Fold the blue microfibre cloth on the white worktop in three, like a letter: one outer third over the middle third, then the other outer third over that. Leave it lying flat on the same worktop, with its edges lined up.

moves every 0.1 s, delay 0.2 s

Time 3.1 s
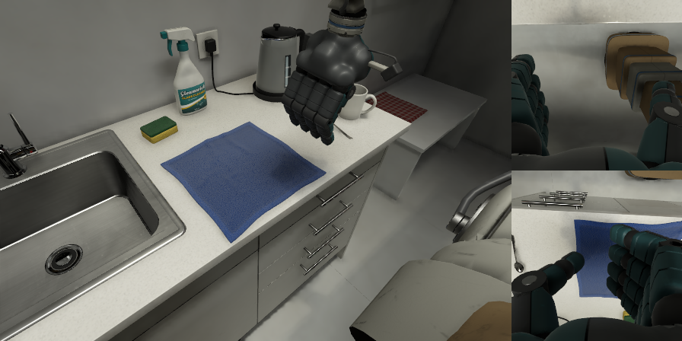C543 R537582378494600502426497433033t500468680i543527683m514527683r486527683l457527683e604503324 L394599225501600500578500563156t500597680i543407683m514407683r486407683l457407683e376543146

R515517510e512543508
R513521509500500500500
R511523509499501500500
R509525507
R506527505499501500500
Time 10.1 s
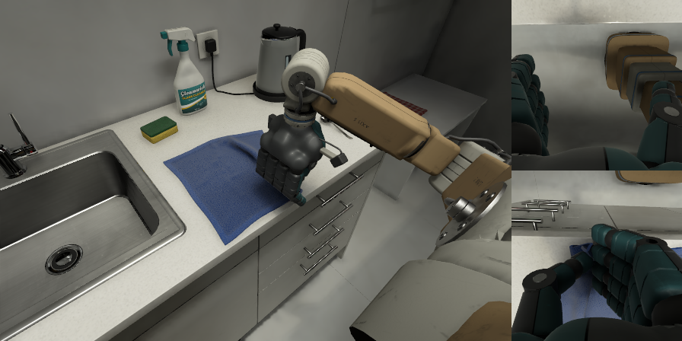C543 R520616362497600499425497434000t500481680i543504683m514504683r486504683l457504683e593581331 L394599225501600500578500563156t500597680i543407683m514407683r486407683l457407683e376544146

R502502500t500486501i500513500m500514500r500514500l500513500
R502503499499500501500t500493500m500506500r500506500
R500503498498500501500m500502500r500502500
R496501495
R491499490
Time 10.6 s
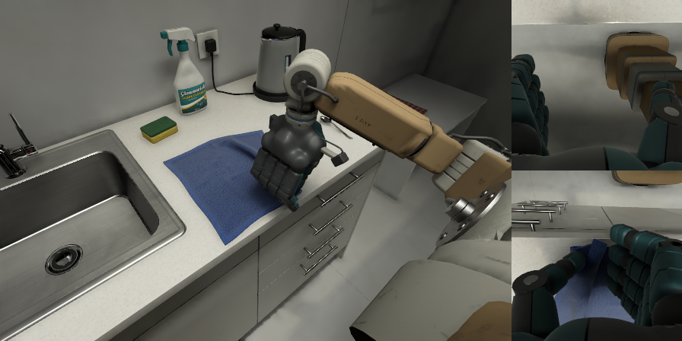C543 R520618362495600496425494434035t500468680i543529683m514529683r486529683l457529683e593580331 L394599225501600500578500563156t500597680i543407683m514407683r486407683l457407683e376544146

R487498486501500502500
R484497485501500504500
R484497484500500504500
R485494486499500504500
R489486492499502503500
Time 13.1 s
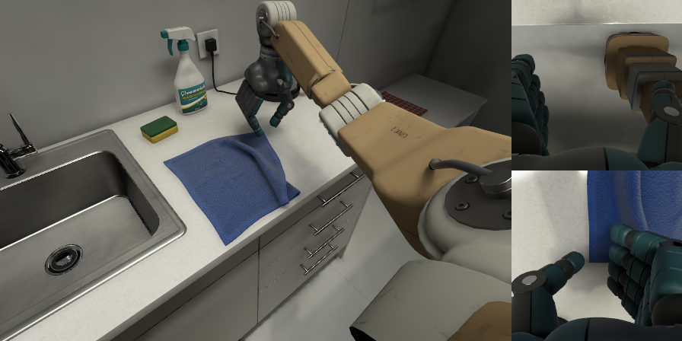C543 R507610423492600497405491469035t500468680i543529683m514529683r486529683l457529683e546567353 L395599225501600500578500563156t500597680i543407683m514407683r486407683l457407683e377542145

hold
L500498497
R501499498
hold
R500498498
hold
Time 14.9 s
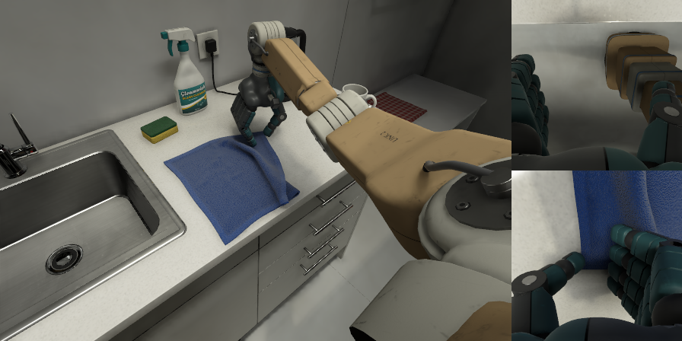C543 R502621426493600498404493472034t500469679i543529683m514529683r486529683l457529683e540570352 L395599225501600500578500563156t500597680i543407683m514407683r486407683l457407683e377543146

R499502498t500503501i500495500m500495500r500495500l500495500
R498502498
R497502497i500495500m500495500r500495500l500495500
R496502496t500504500i500495500m500495500r500495500l500495500
R495502496t500505500i500495500m500495500r500495500l500495500
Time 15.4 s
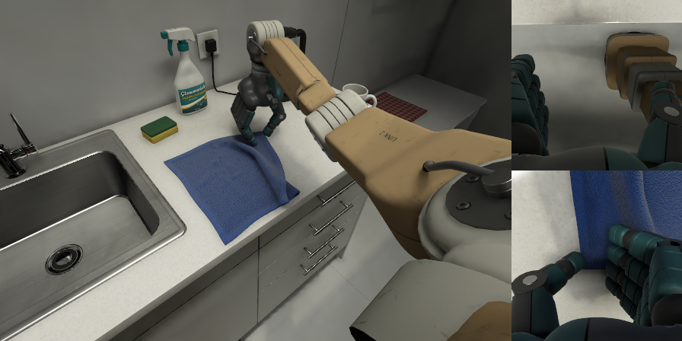C543 R502620426493600498404493472030t500469680i543525683m514525683r486525683l457525683e539569352 L395599225501600500578500563156t500597680i543407683m514407683r486407683l457407683e377543146

R495502496i500495500m500495500r500495500l500495500
R496502496t500504500i500495500m500495500r500495500l500495500
R496502496t500504500i500495500m500495500r500495500l500495500
R496502496t500504500i500495500m500495500r500495500l500495500
R495502496t500504500i500495500m500495500r500495500l500495500
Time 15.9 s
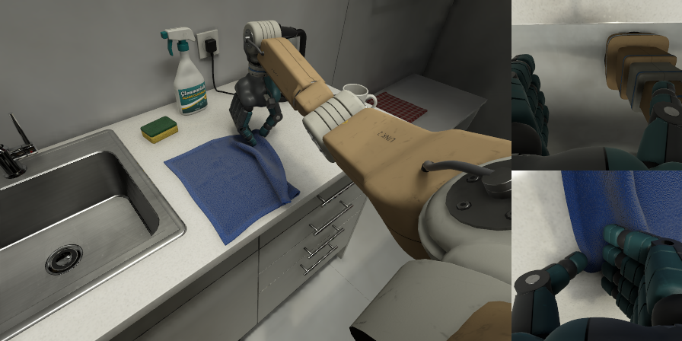C543 R500620426493600498404493472020t500473680i543518683m514518683r486518683l457518683e539570352 L395599225501600500578500563156t500597680i543407683m514407683r486407683l457407683e377543146

R495502496t500504500i500495500m500495500r500495500l500495500
R496502496t500504500i500495500m500495500r500495500l500495500
R496501496i500496500m500496500r500496500l500496500
R497501496t500504500i500496500m500496500r500496500l500496500
R498500496i500496500m500496500r500496500l500496500
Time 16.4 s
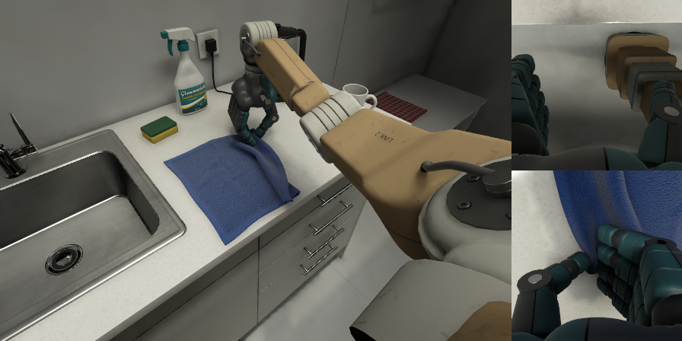C543 R497621425492600498404492472007t500477680i543510683m514510683r486510683l457510683e537570352 L395599225501600500578500563156t500597680i543407683m514407683r486407683l457407683e377543146

R497492495500497500500t500504500i500496500m500496500r500496500l500496500
R495482494500494499500i500496500m500496500r500496500l500496500
R488474491501491499500t500504500
R480472486501490498500t500504500
R473478483501489498500t500505498i500498499m500498499r500498499l500498499
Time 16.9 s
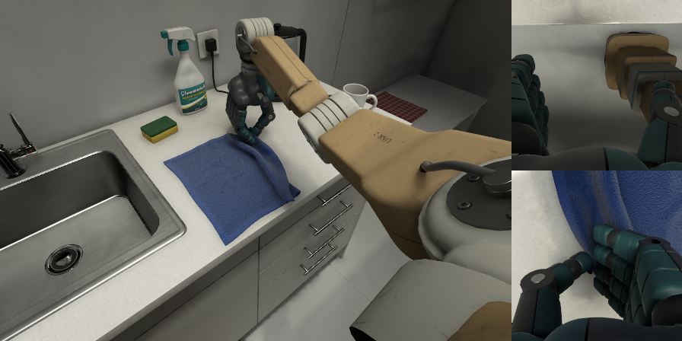C543 R494616423493600498406493466000t500480680i543505684m514505684r486505684l457505684e536569351 L395599225501600499578500563156t500597680i543407683m514407683r486407683l457407683e377542145

R469487482501488498500t500515494i500493497m500493497r500493497l500493497
R468501484500488497500t500525488i500489495m500489495r500489495l500489495
R469510487500489497500t500527486i500488494m500488494r500488494l500488494
R477515492501491498500
R487514497501493499500
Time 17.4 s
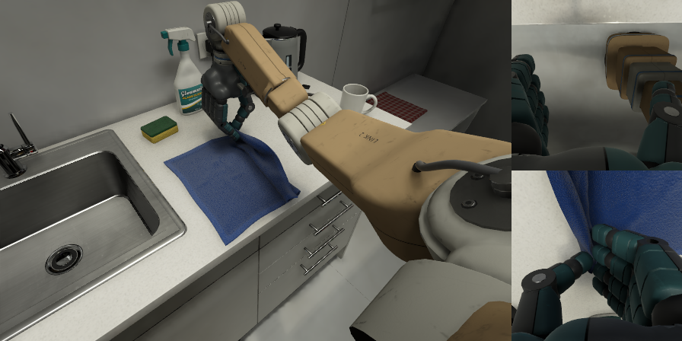C543 R478610415499600499416498446000t500481680i543504683m514504683r486504683l457504683e523570349 L395599225501600499578500563156t500597680i543407683m514407683r486407683l457407683e377543146

R496508500
hold
hold
hold
hold
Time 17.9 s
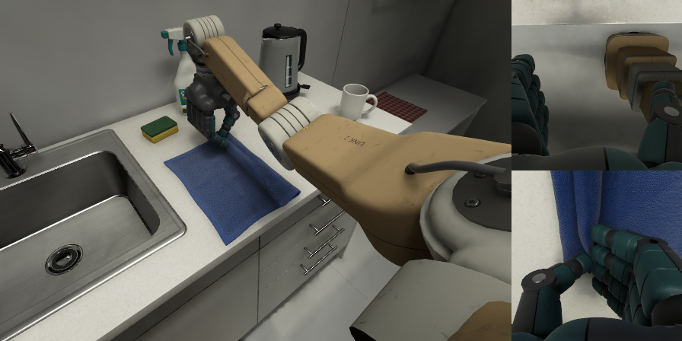C543 R473616414501600500420500439000t500481680i543504683m514504683r486504683l457503683e519570348 L395599225501600500578500563156t500597680i543407683m514407683r486407683l457407683e377542145

hold
hold
R503498499
hold
hold
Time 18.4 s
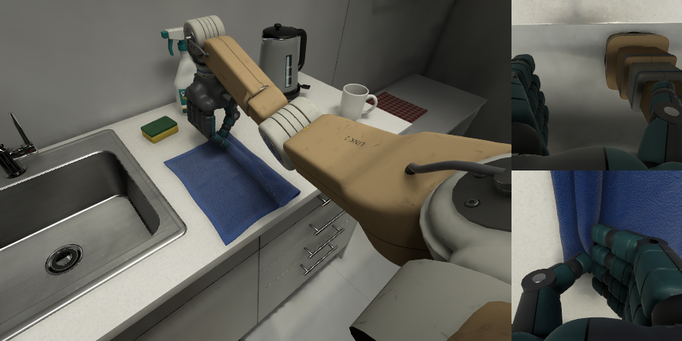C543 R473616414500600500420500440000t500481680i543504683m514504683r486504683l457503683e519570348 L395599225501600500578500563156t500597680i543407683m514407683r486407683l457407683e377542145

hold
hold
hold
hold
R502499499500500501500t500523489i500492496m500492496r500492496l500492496
R502499499499500502500t500509495i500505499m500505499r500505499l500505499
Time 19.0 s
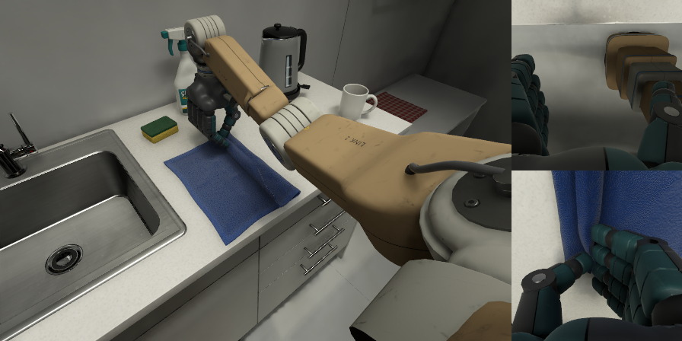C543 R473615414500600500420500440000t500481680i543504683m514504683r486504683l457503683e520571348 L395599225501600500578500563156t500597680i543407683m514407683r486407683l457407683e377542145

R503499500499500502500t500493499i500518500m500518500r500518500l500518500
R503498500499500502500t500487501i500516500m500516500r500516500l500516500
R502501499498500502500t500483502i500516500m500519500r500519500l500516500
R502503499498500502500t500488502i500513501m500514501r500514501l500513501
R502503499499500502500m500509501r500509501
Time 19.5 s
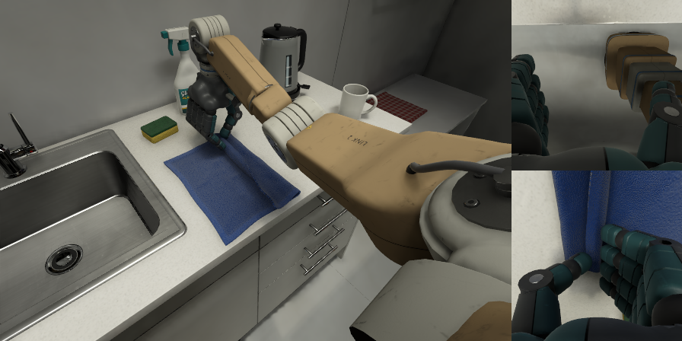C543 R474616414497600497420496440020t500474679i543520683m514520683r486520683l457520683e521570348 L395599225501600500578500563156t500597680i543407683m514407683r486407683l457407683e377542145

R501503499499500502500t500497500
R497502495t500499500
R491499491
R486498487
R483498485
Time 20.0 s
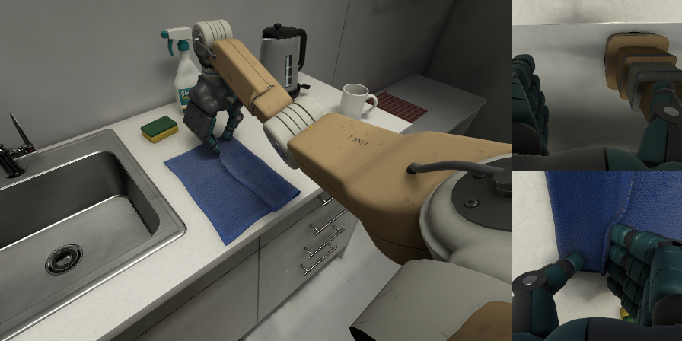C543 R472618413495600496421493440035t500468680i543528684m514528684r486528684l457528684e521570348 L395599225501600499578500563156t500597680i543407683m514407683r486407683l457407683e377542145

R483498485
R484496486500500501500
R491488490502500503500
R501481494503500506500
R518479498504501507500
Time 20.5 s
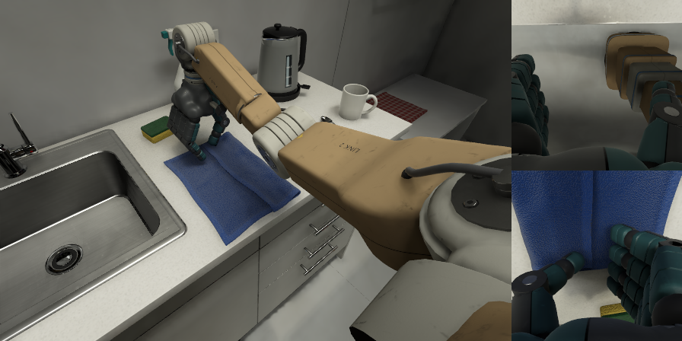C543 R463617406494600496421493440035t500468680i543529684m514529684r486529684l457529684e517573345 L395599225501600500578500563156t500597680i543407683m514407683r486407683l457407683e377542145

R533482500506501506500
R541493501506501502500
R544505501505501498500
R543515502504501495500
R539519502503500493500
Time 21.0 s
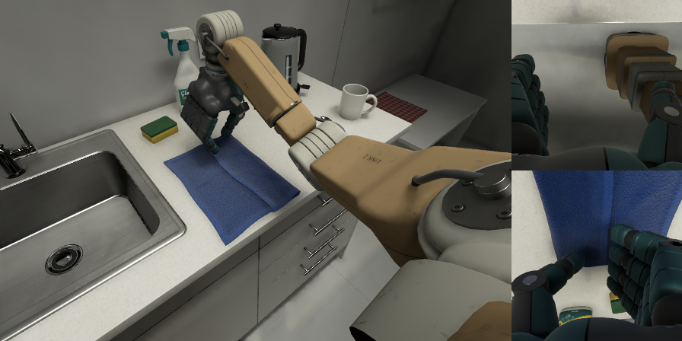C543 R478610406487599509420495440035t500468680i543529684m514529684r486529684l457529684e537583345 L395599225501600500578500563156t500597680i543407683m514407683r486407683l457407683e377542145

R527517501502500494500
R516513500501500495500
R507507500
R502501499
hold
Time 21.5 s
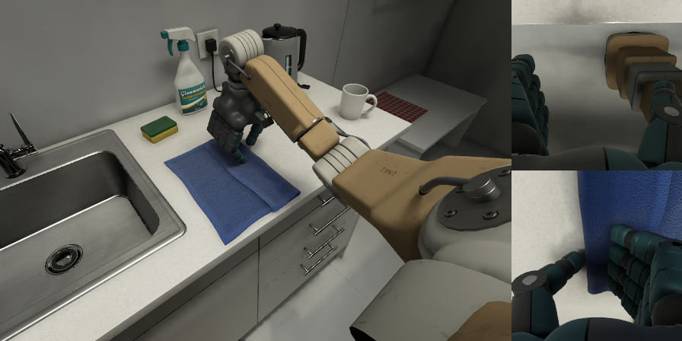C543 R491619407496599512420504440035t500468680i543529684m514529684r486529684l457529684e544588342 L395599225501600499578500563156t500597680i543407683m514407683r486407683l457407683e377543146

hold
R507501505499501497500
R513502511499501495500
R518502517498500494500
R522502522498499492500i500500499
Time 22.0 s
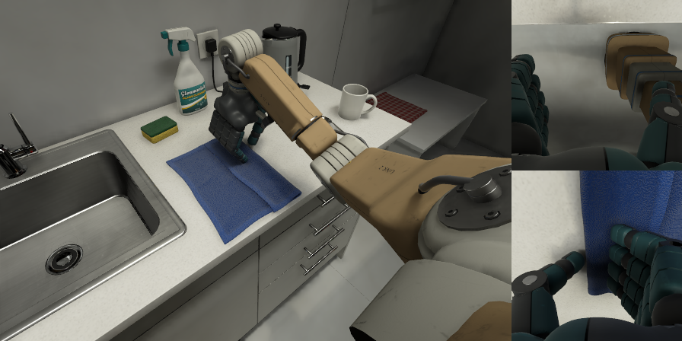C543 R492619409499599511420506441035t500468680i543529684m514529684r486529684l457529684e544587343 L395599225501600500578500563156t500597680i543407683m514407683r486407683l457407683e377543146

R525503524499499493500
R525502523500500495500
R527502523500500497500
R527503523
R527503523501499499500
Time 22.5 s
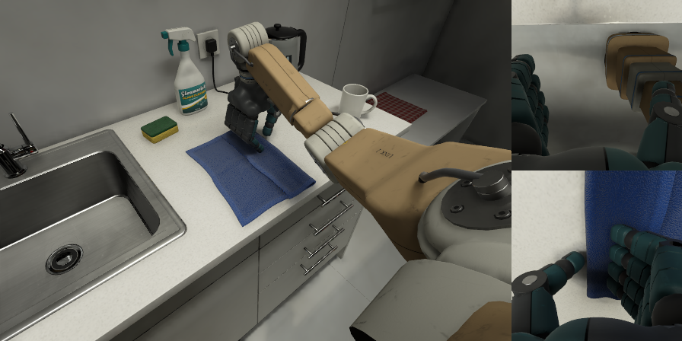C543 R505619422509599507421511440035t500468680i543529684m514529684r486529684l457529684e541577349 L395599225501600500578500563156t500597680i543407683m514407683r486407683l457407683e377543146

R527502523
R527503523
R526503522501500499500
R522503518
R518501512501499499500
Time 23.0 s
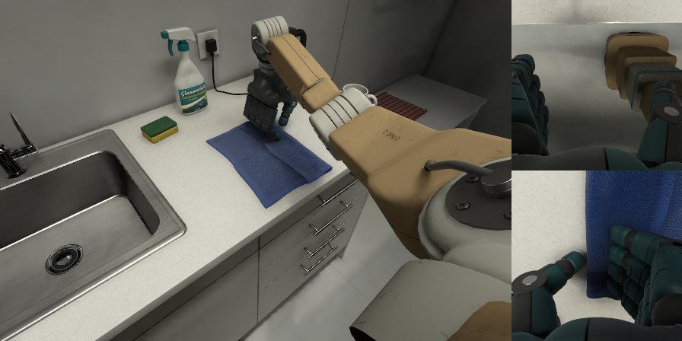C543 R518619435509599507422511439035t500468680i543529684m514529684r486529684l457529684e541566353 L395599225501600500578500563156t500597680i543407683m514407683r486407683l457407683e377543146

R511491505500499499500
R505481498500500500500
R500472485501500502500
R500470473500500503500
R500475465500500505500
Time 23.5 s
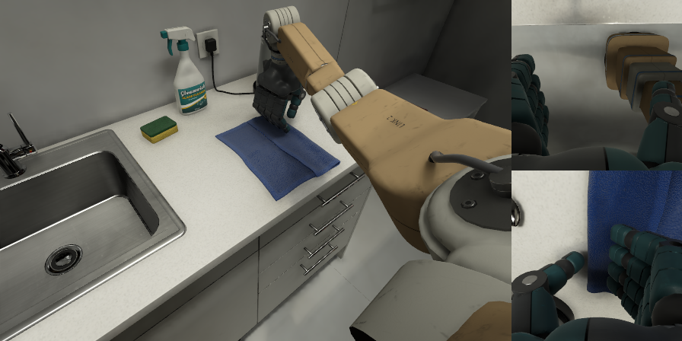C543 R522614437508599507422510438035t500468680i543529684m514529684r486529684l457529684e542561354 L395599225501600499578500563156t500597680i543407683m514407683r486407683l457407683e377543145

R499483459501500507500 L500498496
R499490454500500507500
R498494451498500506500
R498496448497499506500
R498498447496499504500
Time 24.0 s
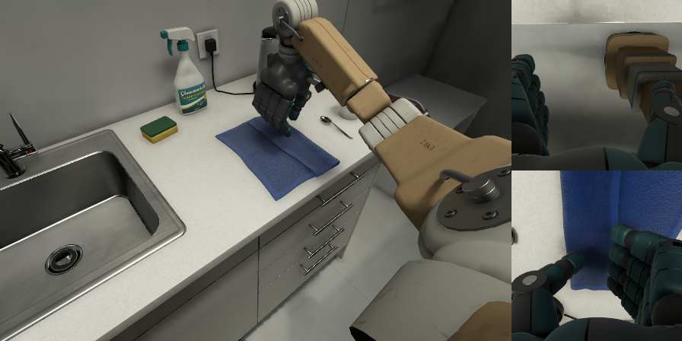C543 R521605413498600509422504437035t500468680i543529684m514529684r486529684l457529684e569573347 L395599225501600499578500563156t500597680i543407683m514407683r486407683l457407683e376543145

R497500447494499503500
R497501448494499502500
R497503449494500501500
R497505449494500500500
R497507452495499500500
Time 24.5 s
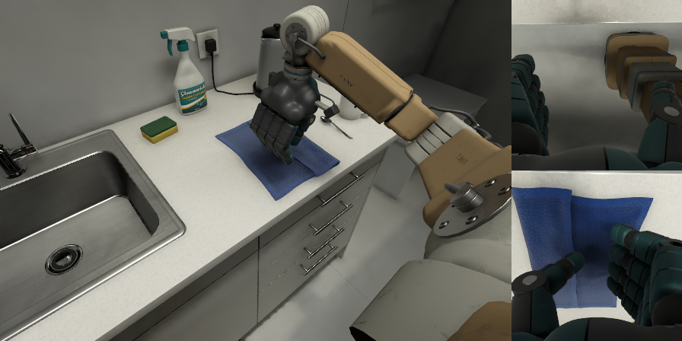C543 R519606385494600503423497436035t500468680i543529684m514529684r486529684l457529684e585574339 L395599225501600499578500563156t500597680i543407683m514407683r486407683l457407683e376544146

R498507462496499500500
R499506474
R499503487
R500500496498500500500
hold
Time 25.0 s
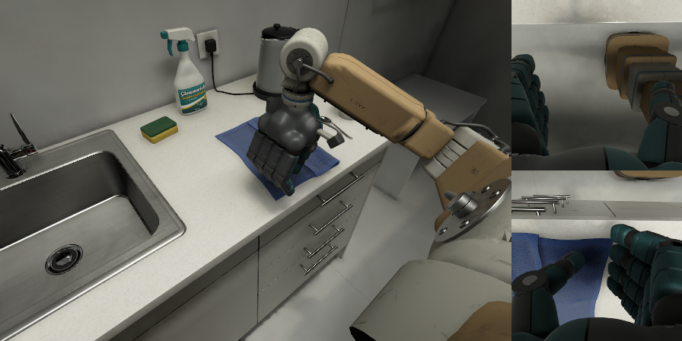C543 R518610367495600498424495435035t500468680i543529684m514529684r486529684l457529684e590577335 L394599225501600500578500563156t500597680i543407683m514407683r486407683l457407683e376544146

hold
hold
hold
R500498499
hold
hold
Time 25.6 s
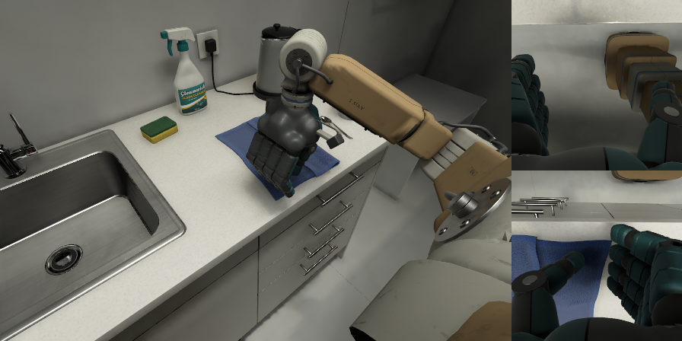C543 R518610367495600497424494435035t500468680i543529684m514529684r486529684l457529684e589577335 L394599225501600500578500563156t500597680i543407683m514407683r486407683l457407683e376544146

R495507499500502502500
R490515500501503503500
R492520500501503501500
R495520500500503500500
R498517499
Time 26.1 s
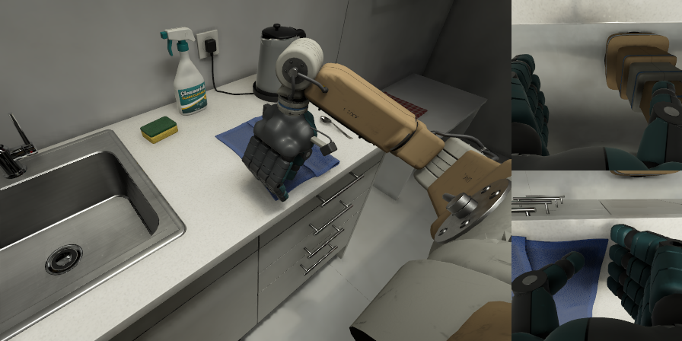C543 R514616368493600497422493438035t500468680i543529684m514529684r486529684l457529684e586584333 L394599225501600500578500563156t500597680i543407683m514407683r486407683l457407683e376544146

R500512499500501500500
R501506499
hold
Rt500499501
hold
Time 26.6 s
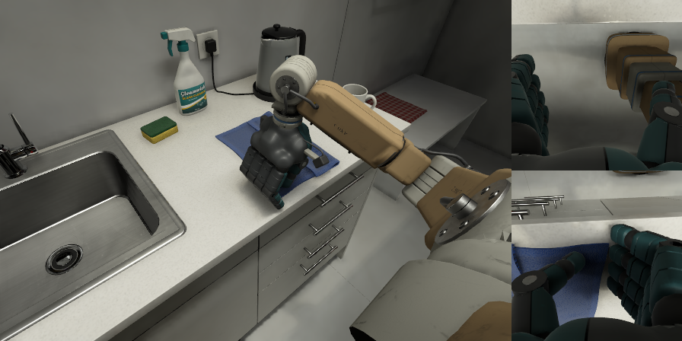C543 R514621368494600498421494440034t500469679i543529684m514529684r486529684l457529684e584589331 L394599226501600500578500563156t500597680i543407683m514407683r486407683l457407683e376544147

Rt500501501i500497500m500497500r500497500l500497500
R501503498t500503501i500495500m500495500r500495500l500495500
R501502499499500502500i500495500m500495500r500495500l500495500
Rt500503501i500495500m500495500r500495500l500495500
R502502500t500504501i500495500m500495500r500495500l500495500
R503502500i500495500m500495500r500495500l500495500
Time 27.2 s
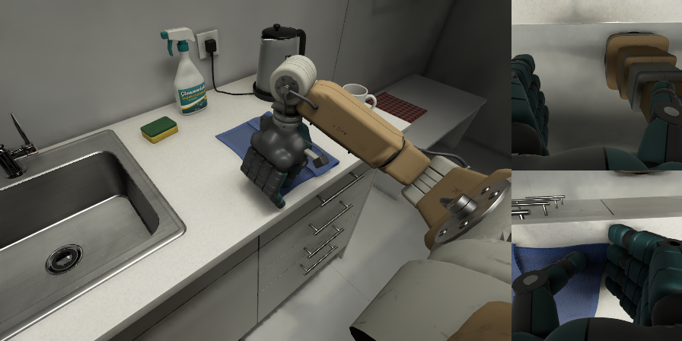C543 R514621368494600498420494440029t500471680i543525684m514525684r486525684l457525684e584589331 L394599226501600500578500563156t500597680i543407683m514407683r486407683l457407683e376544146

R503502500t500504500i500495500m500495500r500495500l500495500
R503502500t500504500i500495500m500495500r500495500l500495500
R503502500t500504500i500495500m500495500r500495500l500495500
R503502500t500504501i500495500m500495500r500495500l500495500
R503502500i500495500m500495500r500495500l500495500
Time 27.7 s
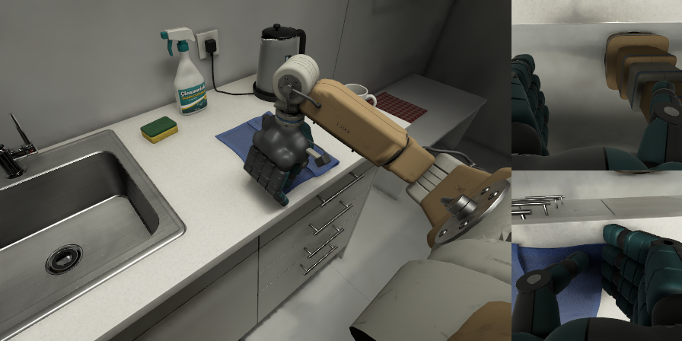C543 R515621369493600498420493440016t500476680i543517684m514517684r486517684l457517684e585587331 L394599226501600500578500563156t500597680i543407683m514407683r486407683l457407683e376544146

R503502500t500503501i500495500m500495500r500495500l500495500
R503502500t500504501i500495500m500495500r500495500l500495500
R503502500t500504500i500495500m500495500r500495500l500495500
R503502500t500504500i500495500m500495500r500495500l500495500
R502502500t500504500i500495500m500495500r500495500l500495500
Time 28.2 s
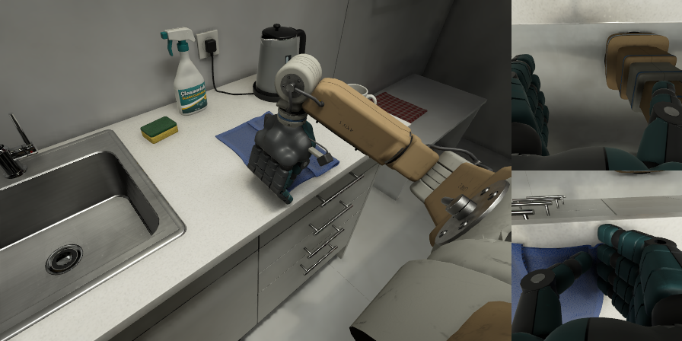C543 R516621370493600498421493440004t500481680i543510684m514510684r486510684l457510684e587586331 L394599226501600500578500563156t500597680i543407683m514407683r486407683l457407683e376544146

R502500500i500495500m500495500r500495500l500495500
R503493501t500504499i500498499m500498499r500498499l500498499
R506485503500501500500t500515494i500493497m500493497r500493497l500493497
R512477507500500499500t500525487i500489494m500489494r500489494l500489494
R518474510501500498500t500527486i500487494m500487494r500487494l500487494
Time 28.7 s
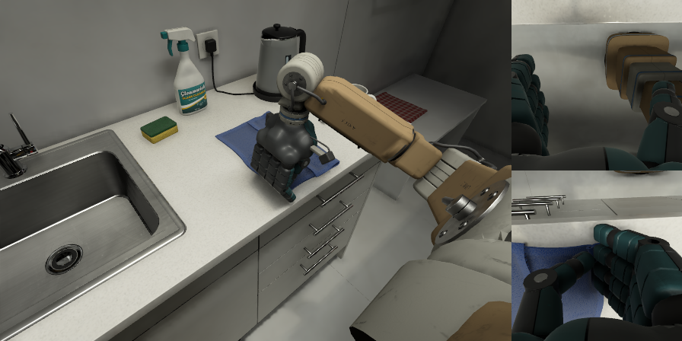C543 R517620370493600498421493440000t500483680i543506684m514506684r486506684l457506684e588585332 L394599226501600500578500563156t500597680i543407683m514407683r486407683l457407683e376544146

R523477513
R526481515500500499500
R528487517500500499500
R529492518501500498500
R530497517
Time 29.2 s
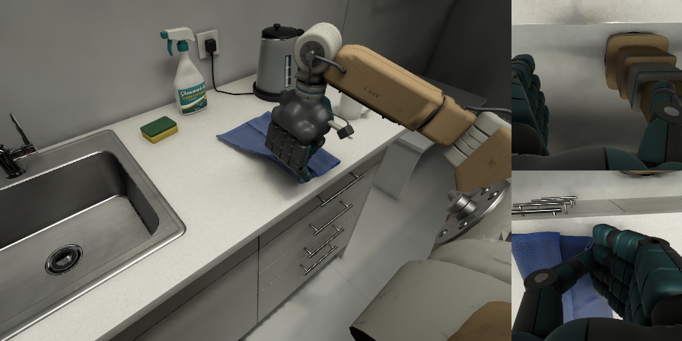C543 R528608378496600498420495440000t500484679i543505683m514505683r486505683l457505683e599564335 L394599225501600500578500563156t500597680i543407683m514407683r486407683l457407683e376543146

R529501516501500498500
R528506516501500498500
R526511515501500498500
R519514510
R511513505501500499500
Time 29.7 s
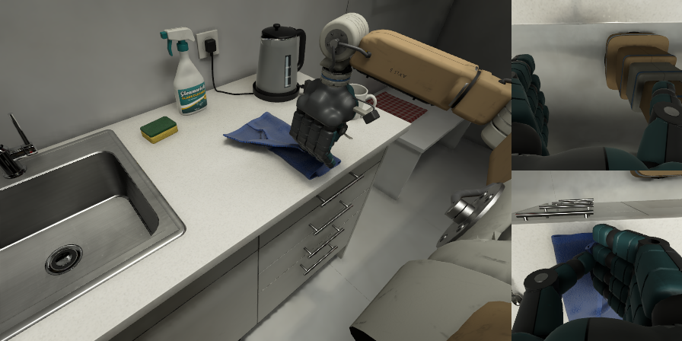C543 R543610388498600499420498440000t500484679i543505683m514505683r486505683l457505683e605556332 L394599225501600500578500563156t500597680i543407683m514407683r486407683l457407683e376544146

R504507501
R501501498501500499500
R500498498
hold
Ri500489495m500489495r500489495l500489495
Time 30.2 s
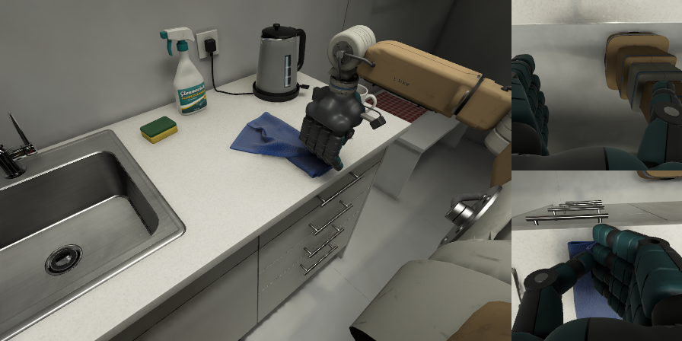C543 R547615390500600500420500440000t500484679i543505683m514505683r486505683l457505683e605558331 L394599225501600500578500563156t500597680i543407683m514407683r486407683l457407683e376544146

Rt500516492i500497497m500497497r500497497l500497497
R500498498t500498498i500512500m500512500r500512500l500512500
Rt500485501i500517500m500517500r500516500l500517500
Rt500482502i500515500m500516500r500516500l500515500
Rt500483502i500515500m500517500r500517500l500515500
Rt500490501i500510500m500510500r500510500l500510500
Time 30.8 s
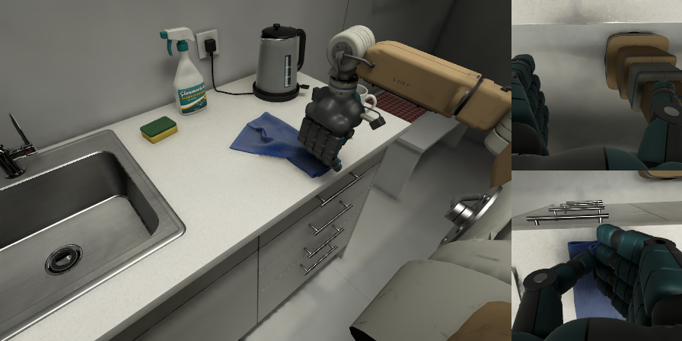C543 R547615390500600500420500440004t500484678i543513683m514513683r486513683l457513683e605558331 L394599225501600499578500563156t500597680i543407683m514407683r486407683l457407683e376544146

Rt500495500
Rt500498500
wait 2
R500498498
hold
R500499498
